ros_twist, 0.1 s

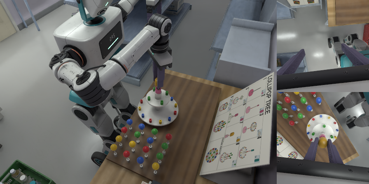R 419 -117 241, -1 0 -100, -68 73 1, 31. L 250 299 258, 0 0 -100, 0 -100 0, 128. Base. Camera 612 -690 823, -31 61 -73, 92 40 -6

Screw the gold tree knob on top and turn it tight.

right_twist: {linear: {x: 0.000, y: 0.000, z: 0.000}, angular: {x: 0.00, y: 0.00, z: 0.00}}
right_gripper: {position: 0.022}
left_twist: {linear: {x: 0.000, y: 0.000, z: 0.000}, angular: {x: 0.00, y: 0.00, z: 0.00}}
left_gripper: {position: 0.128}
cmd_vel: {linear: {x: 0.000, y: 0.000}, angular: {z: 0.00}}
